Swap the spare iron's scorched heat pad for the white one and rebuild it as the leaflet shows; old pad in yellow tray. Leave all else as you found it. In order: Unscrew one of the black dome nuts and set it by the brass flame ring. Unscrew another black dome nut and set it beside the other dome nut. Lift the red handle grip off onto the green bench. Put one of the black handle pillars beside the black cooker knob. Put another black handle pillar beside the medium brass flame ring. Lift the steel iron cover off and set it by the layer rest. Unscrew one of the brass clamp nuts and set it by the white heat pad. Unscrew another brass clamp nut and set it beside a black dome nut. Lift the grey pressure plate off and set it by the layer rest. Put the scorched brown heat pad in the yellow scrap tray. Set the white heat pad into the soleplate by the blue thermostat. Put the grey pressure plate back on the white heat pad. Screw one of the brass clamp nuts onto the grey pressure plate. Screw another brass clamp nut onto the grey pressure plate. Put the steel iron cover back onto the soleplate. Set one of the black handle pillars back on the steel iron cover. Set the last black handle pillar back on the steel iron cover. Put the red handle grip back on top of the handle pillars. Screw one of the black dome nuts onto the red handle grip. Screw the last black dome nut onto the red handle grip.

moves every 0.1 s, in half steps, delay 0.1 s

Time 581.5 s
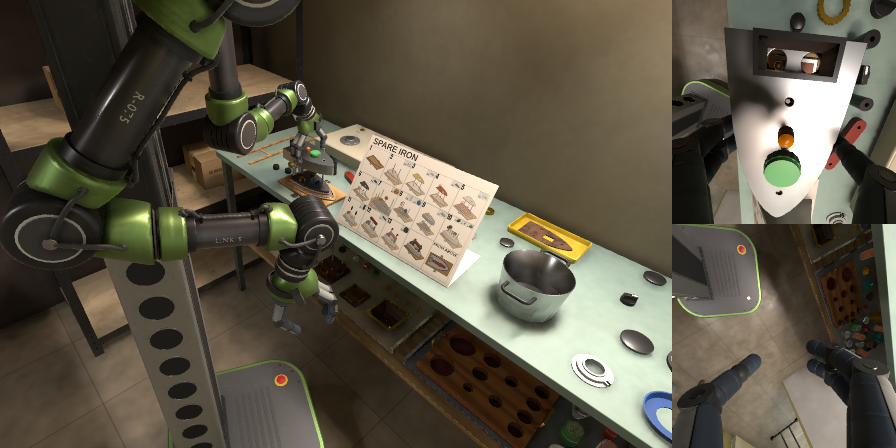C536 R496656383529595511589469534050t500466646i512532647m488532647e418577352 L484660573501600499573500569092t500556645i512445646m488448647e441601480

L500506500
L500502500
hold
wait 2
L500512498
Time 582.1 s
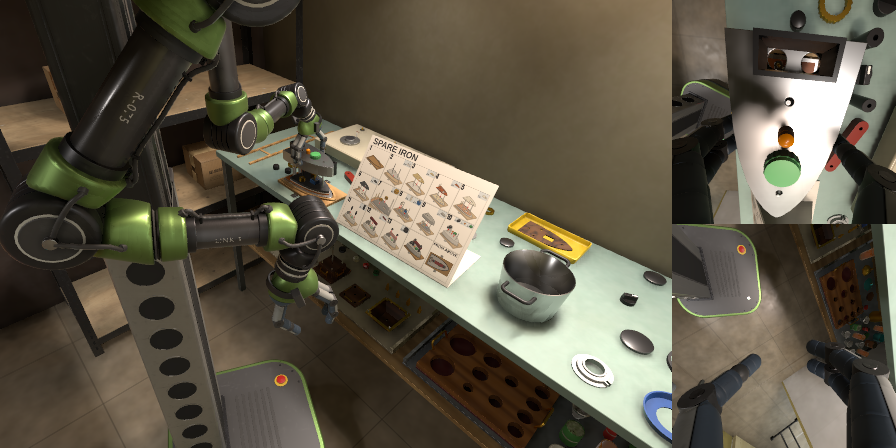C536 R496656383529595511589469534050t500466646i512532647m488532647e418577352 L484662573501600499573500569092t500556645i512445646m488448647e441601480

L498528500500500502500
L498542498
L498548500
L498552498502500500500
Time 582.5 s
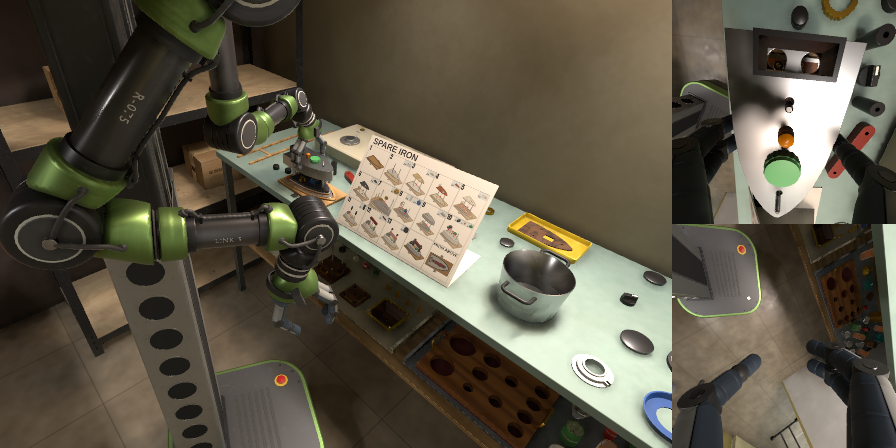C536 R496656383529595511589469534050t500466646i512532647m488532647e418577352 L484667573501600499573500568092t500556645i512445646m488448647e442601481

L498552498
L500546498
L500538498
L500528498
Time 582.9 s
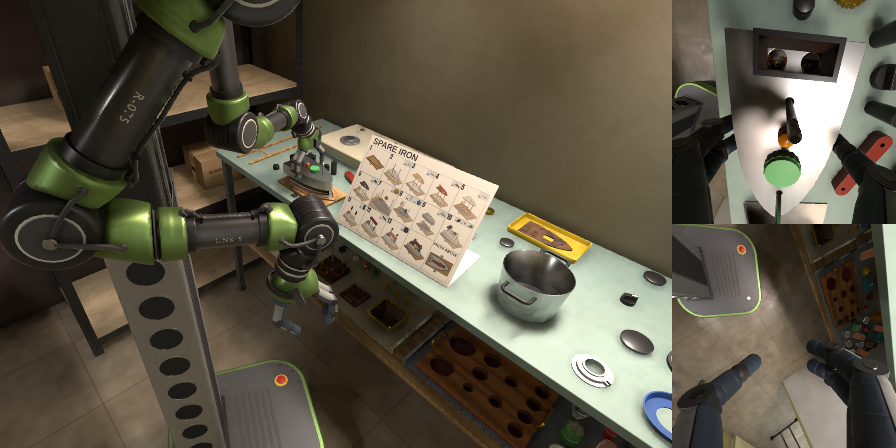C536 R496656383529595511589469534050t500466646i512532647m488532647e418577352 L484677573500600500573500568092t500556645i512445646m488448647e442601482

L500522498
L500518500
L500516500
hold
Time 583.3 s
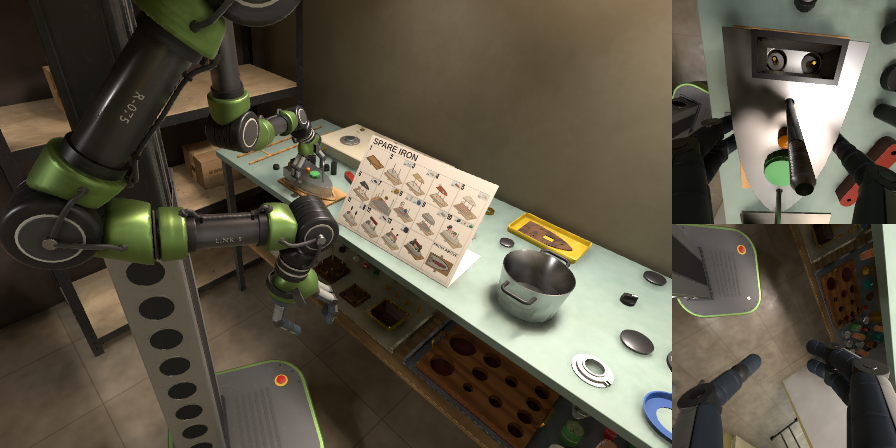C536 R496656383529595511589469534050t500466646i512532647m488532647e418576352 L484680573501600500573500568092t500556645i512445646m488448646e442601483

hold
hold
L500508498
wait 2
L498500498498500498500
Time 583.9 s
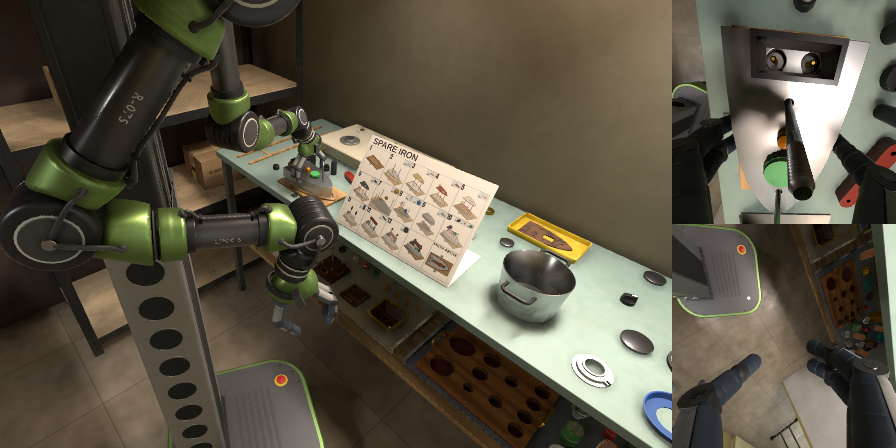C536 R496656383529595511589469534050t500466646i512532647m488532647e418577352 L484680573500600500573500568092t500556645i512445646m488447646e442601483

L498494498496500496500
L500486498494500496500
L500482500496500494500
L500480500
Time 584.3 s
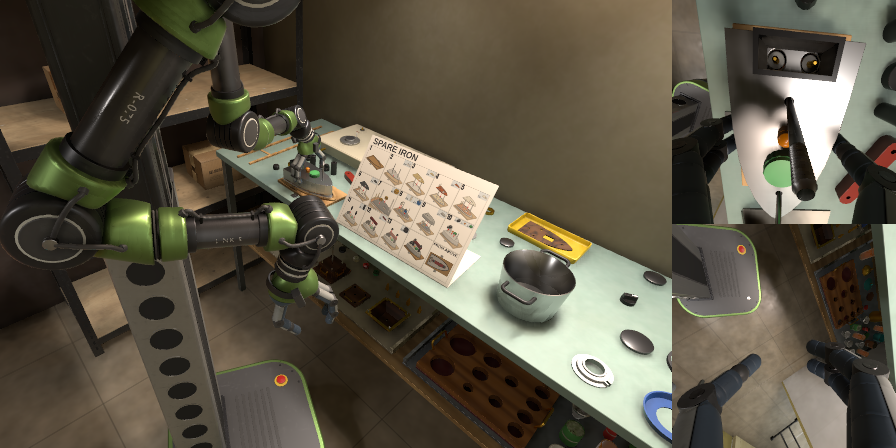C536 R496656384529595511589469534050t500466646i512532647m488532647e418577352 L484679573503600498573500568092t500556645i512445646m488448646e442601483

L498488498498500498500
L500496498
L500502500
L500510500
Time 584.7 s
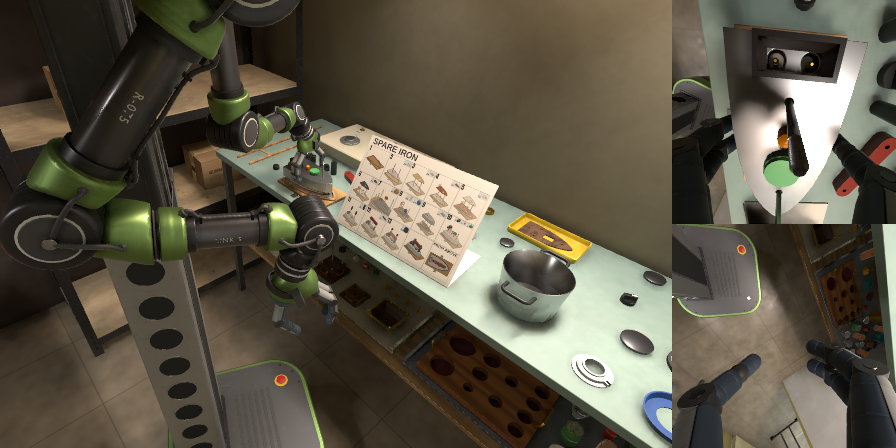C536 R496656383529595511589469534050t500466646i512532647m488532647e418577352 L484678573504600497573499568092t500556645i512445646m488448646e442601483

L500514500
L500516498
L500516498
hold
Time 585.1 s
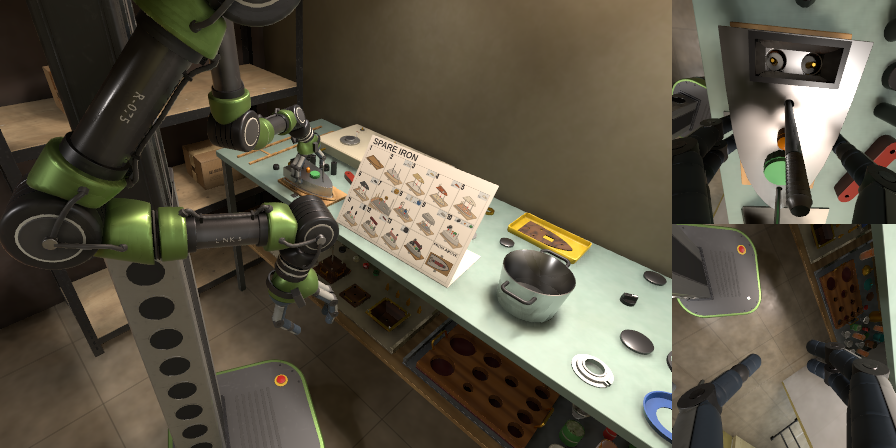C536 R496656383529595511589469534050t500466646i512532647m488532647e418576352 L484680573504600497573499568092t500556645i512445646m488447646e443601484

hold
hold
hold
hold
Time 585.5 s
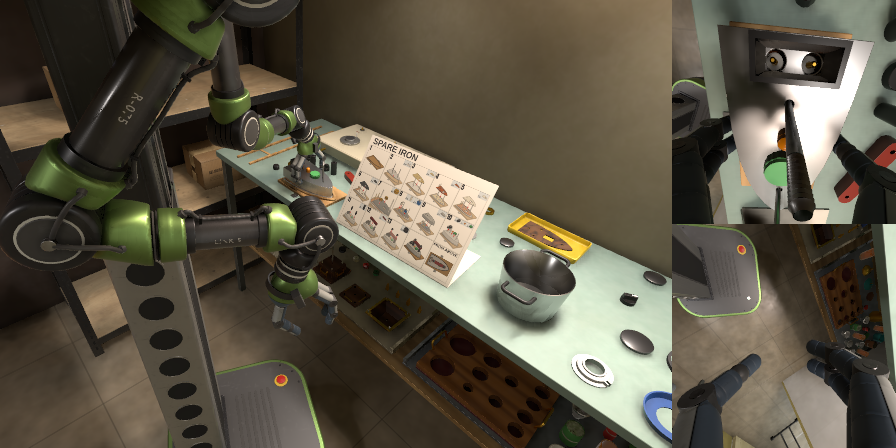C536 R496656383529595511589469534050t500466646i512532647m488532647e418577352 L484680573503600497573499568092t500556645i512445646m488448646e443601484

L498502498498500498500
L498494496496500496500
L498488496
L500482498496500496500
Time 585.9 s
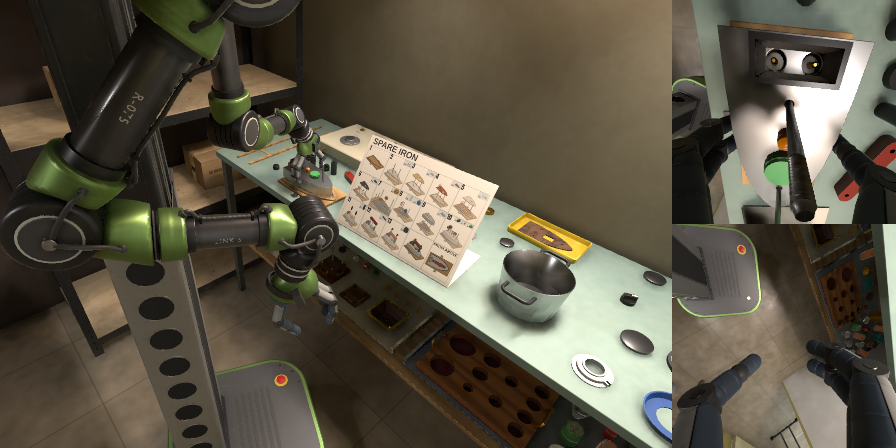C536 R496656383529595511589469534050t500466646i512532647m488532647e418577352 L484680573505600496573499568092t500556645i512445646m488448646e443601484

L500482500
L500486498498498498500
L500494498498498498500
L500502498
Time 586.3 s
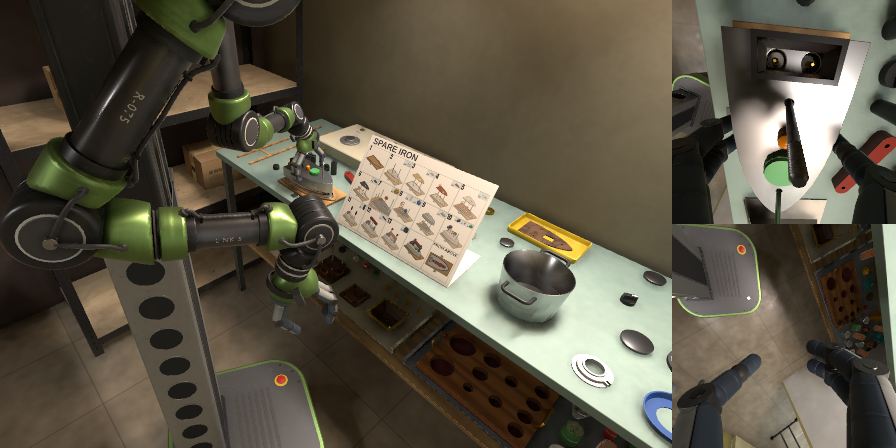C536 R496656383529595511589469534050t500466646i512532647m488532647e418577352 L484678573506600494572499569092t500556645i512445646m488448646e443601484

L500508500
L500514500
L500516500
L498516498
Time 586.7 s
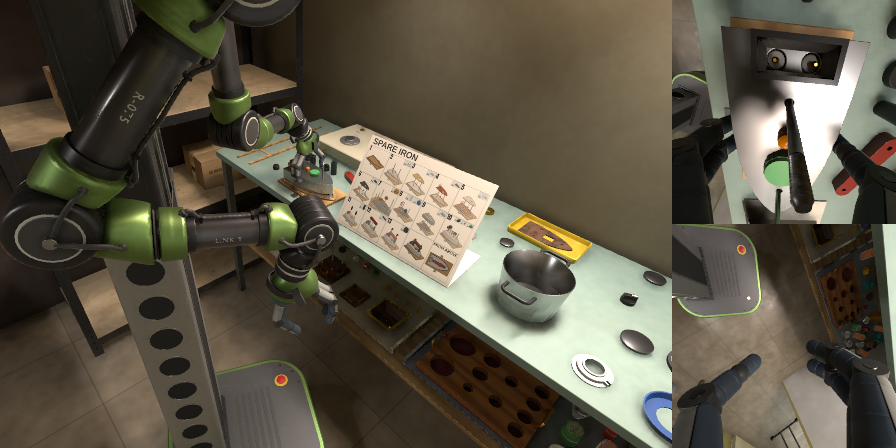C536 R496656384529595511589469534050t500466646i512532647m488532647e418577352 L484680573507600494572499569092t500556645i512445646m488448646e443601484

L498510498
hold
L500500498
L500500498
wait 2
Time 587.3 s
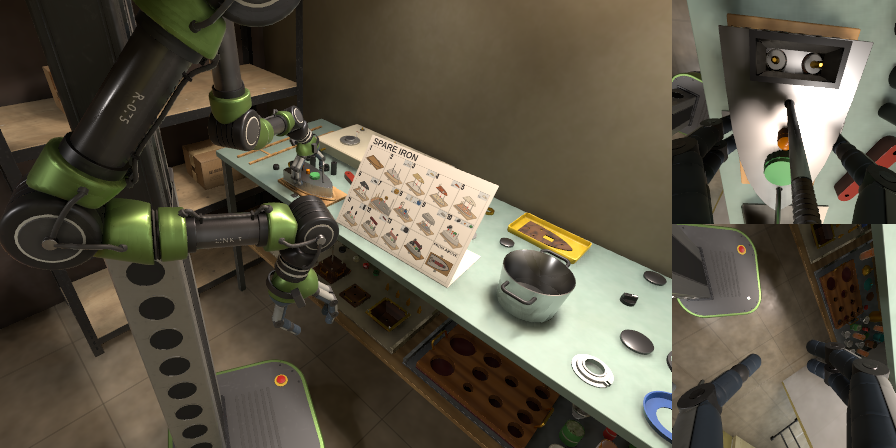C536 R496656383529595511589469534050t500466646i512532647m488532647e418577352 L484682573506600494572499569093t500556645i512445646m488447646e443601485

Lt500491501i500508501m500507500
Lt500499500i500500501m500500501
Lt500501500i500498500m500498500
L500498498t500503500i500497500m500497500
L500484500t500504500i500497500m500497500
L500462500t500508500i500493500m500492500
L500430500t500509500i500491500m500489500
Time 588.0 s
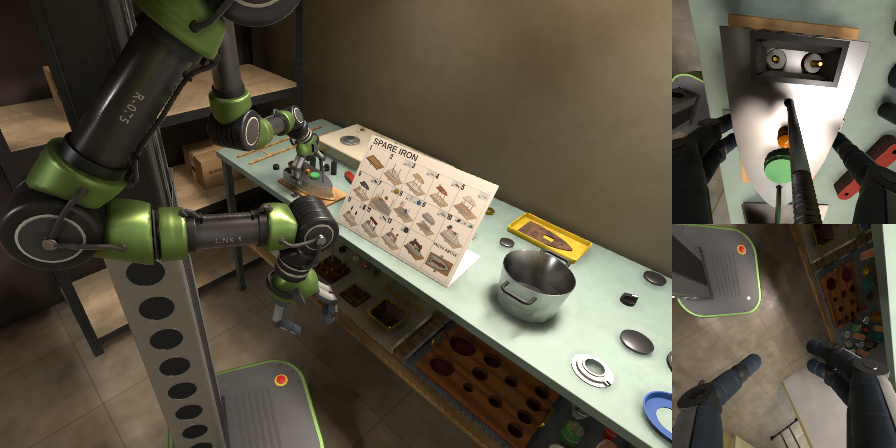C536 R496656383529595511589469534050t500466646i512532647m488532647e418577352 L484680573507600494572499569100t500560645i512441646m488444647e443601485

L500404500i500493500
L500384506t500503500
L499376518500498502500t500494501i500506501m500505500
L500384538500496502500t500487501i500513501m500512500
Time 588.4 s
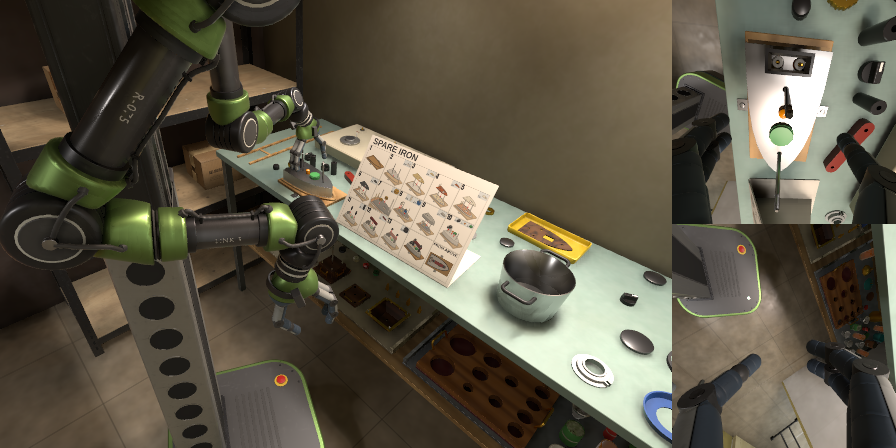C536 R496656383529595511589469534050t500466646i512532647m488532647e418577352 L484661574507600495572499569115t500567645i512434646m488435647e442601482

L501402558502494504500t500487500i500513500
L504434584502492504500t500489500i500511500m500512500
L505466604504490506500t500489500i500511500m500512500
L504504616504488506500t500488500i500512500m500512500
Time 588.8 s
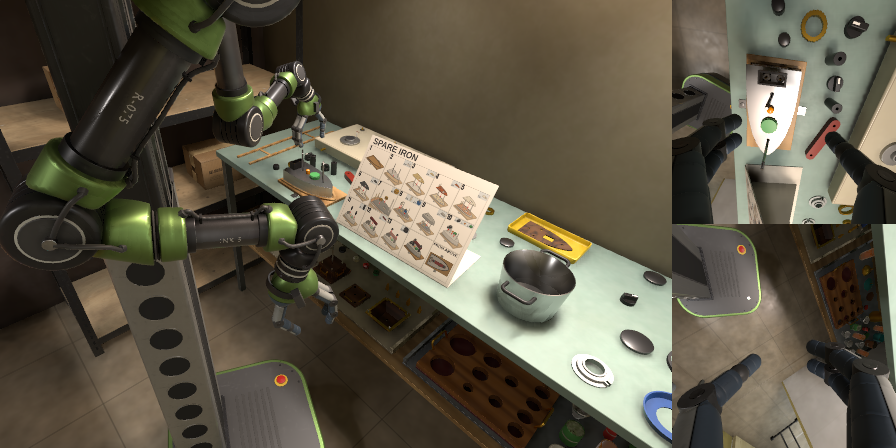C536 R496656383529595511589469534050t500466646i512532647m488532647e418577352 L484648587504600496569500573086t500552646i512449647m488450647e445600494

L502532616506488506500t500489500i500512500m500512500
L502558608506488504500t500489500i500512500m500512500
L501576598506490504500t500488500i500512500m500512500
L500588578504492504500t500488500i500512500m500512500
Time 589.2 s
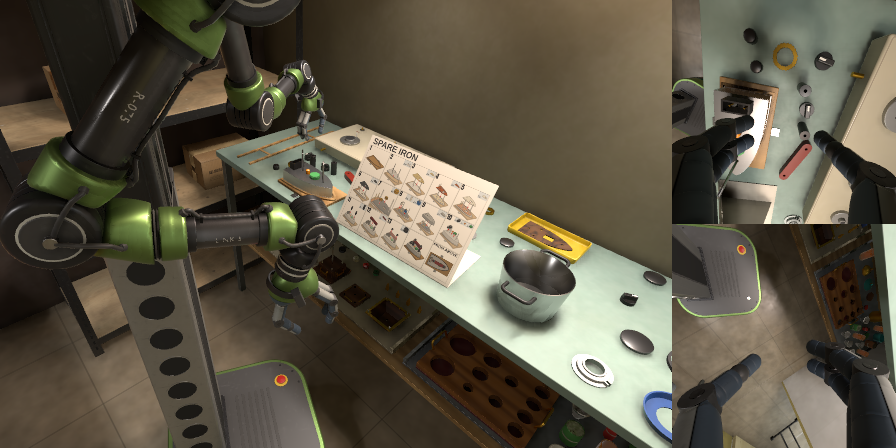C536 R496656384529595511589469534050t500466646i512532647m488532647e418577352 L485656607501600498564500577058t500538646i512463647m488464647e450596511

L501590560504494502500t500488500i500512500m500511500
L500576536504496502500t500496499i500504499m500504499
L499556518t500497500i500503500m500503500
L500532504t500496499i500503499m500503499
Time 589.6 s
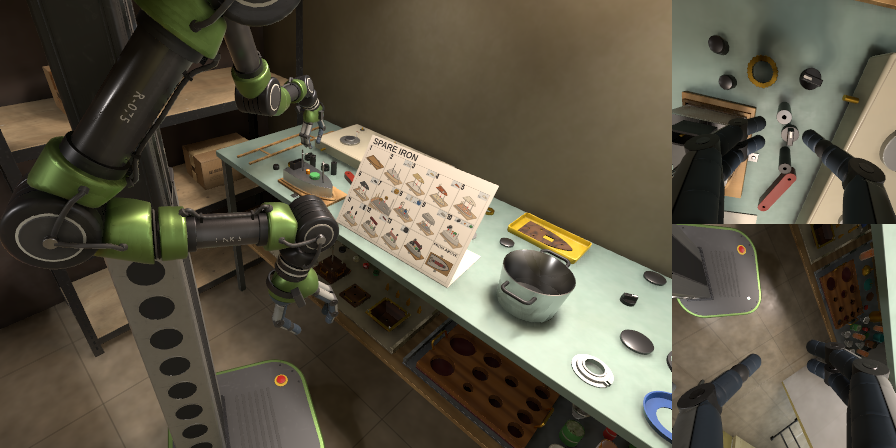C536 R496656384529595511589469534050t500466646i512532647m488532647e418577352 L485670615500600499561501579040t500529645i512472646m488472646e452591521

Lt500489498i500508499m500508499
Lt500498500i500502500m500502500
Lt500493498i500506499m500506499
Lt500504501i500498501m500498501
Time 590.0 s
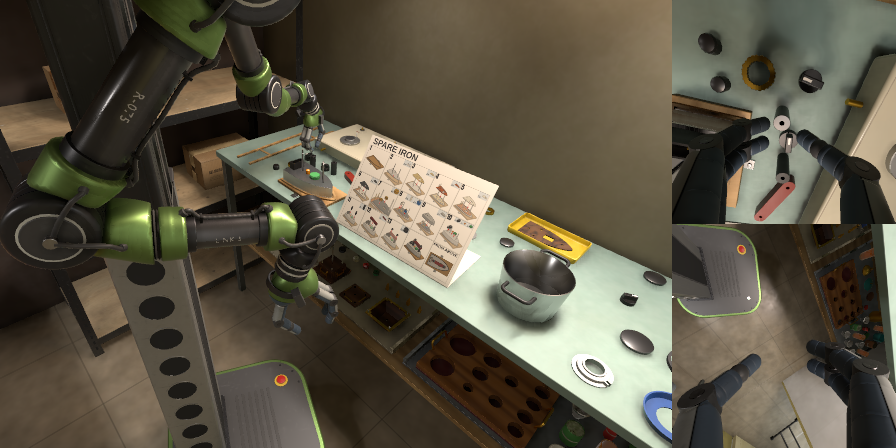C536 R496656384529595511589469534050t500466646i512532647m488532647e418577352 L485672615500600500561500579028t500522644i512477646m488477646e453591521

hold
hold
L500512498
L500528496
L500542496
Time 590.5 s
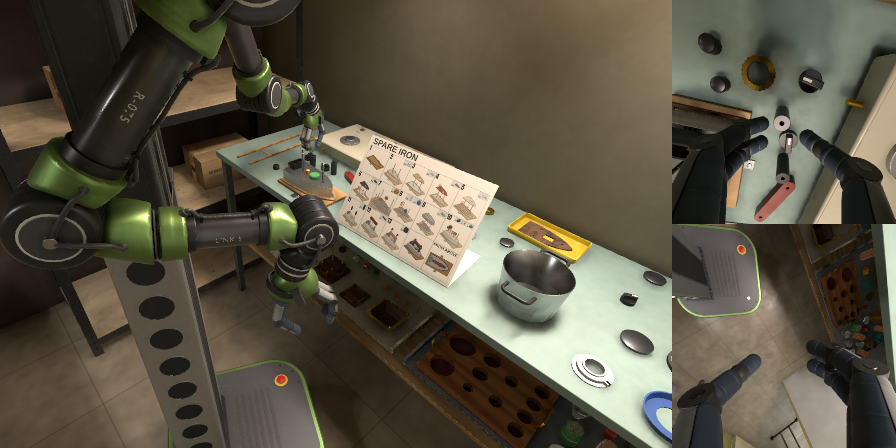C536 R496656384529595511589469534050t500466646i512532647m488532647e418577352 L485673615500600500561500579034t500526645i512475647m488475647e453591522

L500548496t500496500i500504500m500504500
L500544498i500505500m500505500
L500534500t500495500i500505500m500505500
L500520498t500495500i500505500m500505500
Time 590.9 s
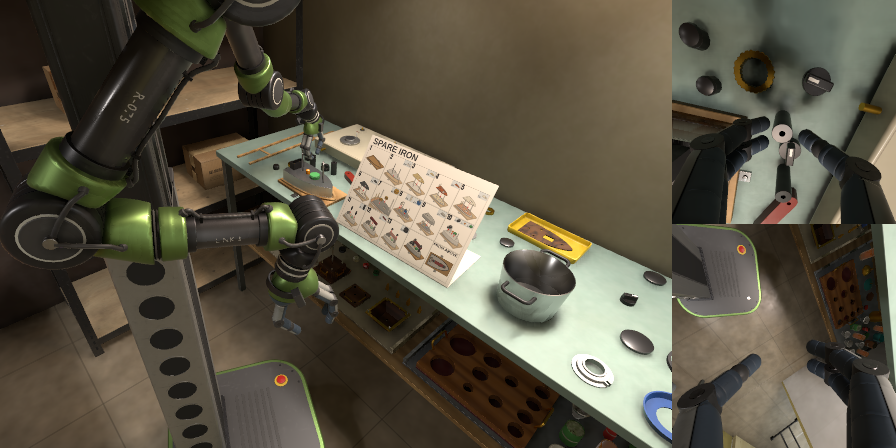C536 R496656384529595511589469534050t500466646i512532647m488532647e418577352 L485680615500600500561500579029t500524645i512477647m488478647e454589525

Lt500495500i500505500m500505500
Lt500495500i500505500m500505500
Lt500495500i500505500m500505500
Lt500501500i500506500m500502500
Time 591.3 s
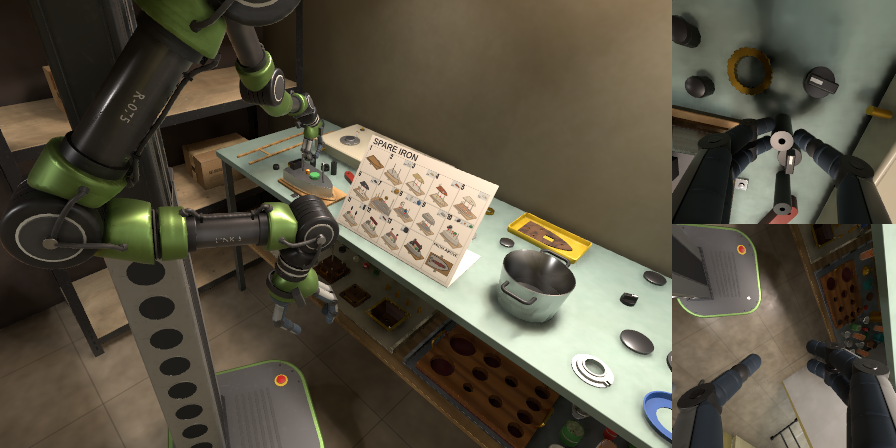C536 R496656384529595511589469534050t500466646i512532647m488532647e418577352 L485683615500600500561500579018t500518646i512483647m488483647e454588527

Lt500498499i500502499m500502499
Lt500495498i500504498m500504498
Lt500491497i500504498m500506498
Lt500493498i500503499m500504499
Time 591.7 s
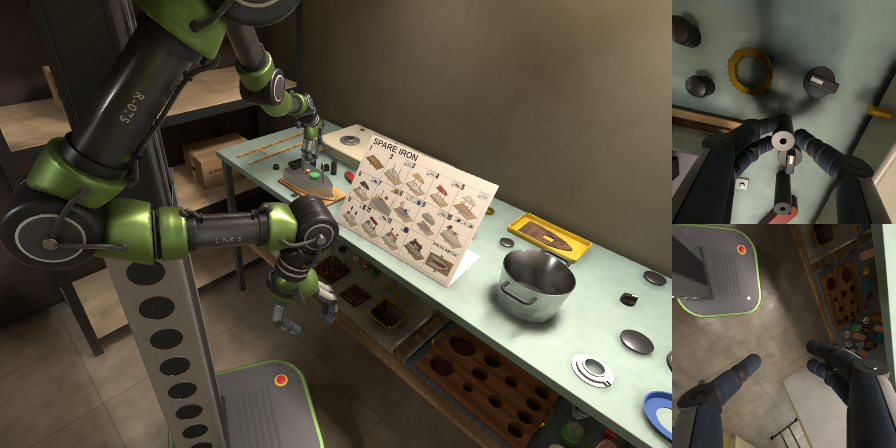C536 R496656384529595511589469534050t500466646i512532647m488532647e418577352 L485683615500600500561500579016t500518645i512485647m488484647e454588527

Li500504499
Lm500505498
Li500505498
hold
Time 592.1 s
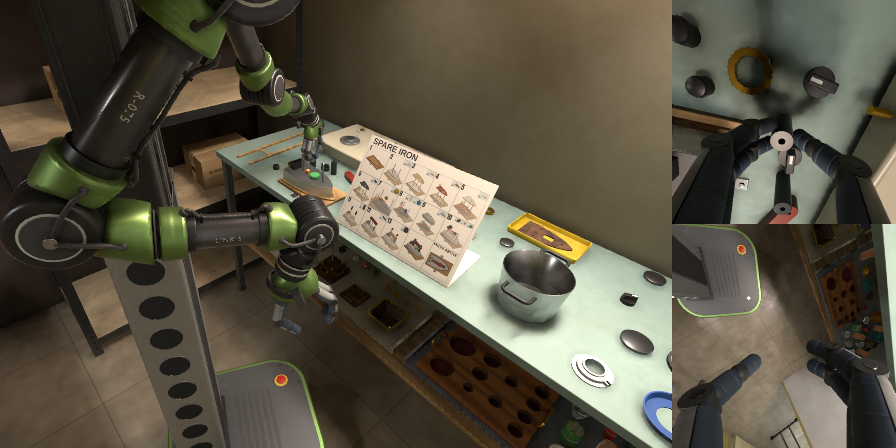C536 R496656384529595511589469534050t500466646i512532647m488532647e418577352 L485683615500600500561500579016t500517645i512485647m488484647e454588527

L500488498t500494498
L498472496
L499446488500504500500
L495420476500512500500t500493497m500506498
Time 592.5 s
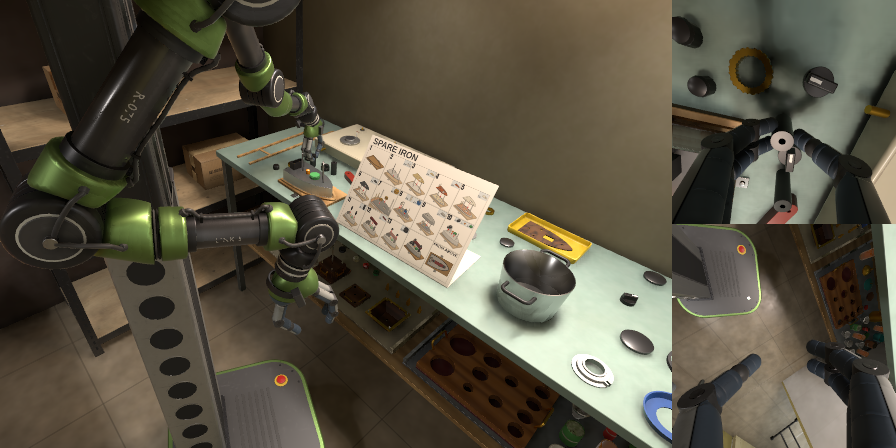C536 R496656384529595511589469534050t500466646i512532647m488532647e418577352 L485681615500600500561500579015t500517645i512485647m488484646e454589526

L492402460500522500500
L489394443500532500500t500492497i500506498
L486396427500542500500m500507498
L484402415500548500500
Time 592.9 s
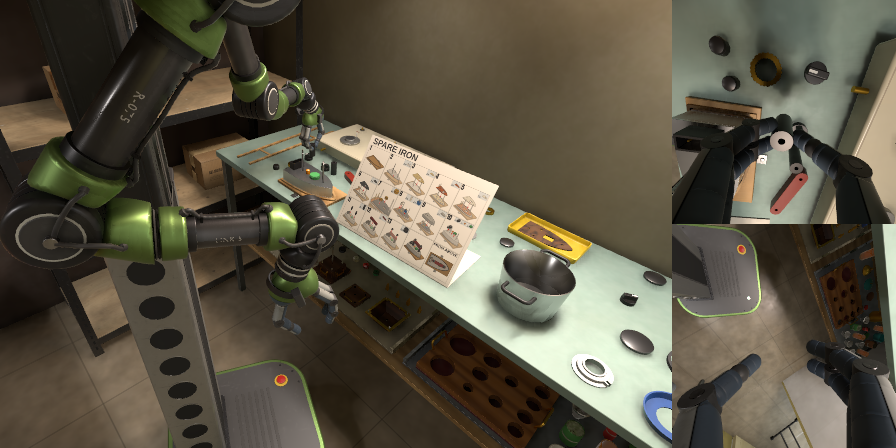C536 R496656384529595511589469534050t500466646i512532647m488532647e418577352 L484666610500600500570500572015t500517645i512485647m488484646e450594515

L483410407498554500500
L483416401498558500500
L481426399498560500500
L481440399498558500500
